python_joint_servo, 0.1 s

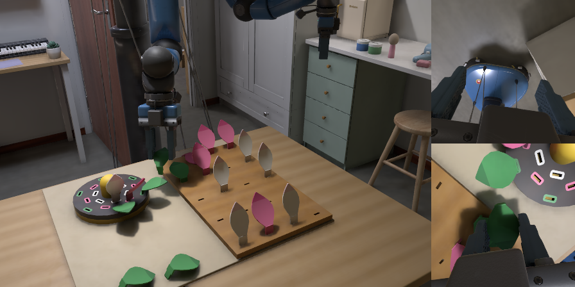R joints 76 0 108 -2 -93 12, 171 -610 94, 3 -25 -97, -100 -3 -3, 41. L joints -22 32 82 0 -113 21, 571 23 191, 0 0 -100, 0 -100 0, 94. Torso joints 747. Base. Camera 488 -1477 581, -18 87 -45, 98 19 -3
right.servo_j([1.328, -0.004, 1.885, -0.029, -1.628, 0.210])
right.gripper.move(0.041)
left.servo_j([-0.376, 0.552, 1.429, -0.002, -1.980, 0.375])
left.gripper.move(0.094)
torso.move(0.747)
base.move(0.000, 0.000, 0.000)

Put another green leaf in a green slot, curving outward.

right.servo_j([1.389, -0.038, 1.922, -0.101, -1.648, 0.396])
right.gripper.move(0.037)
left.servo_j([-0.375, 0.552, 1.430, -0.002, -1.980, 0.374])
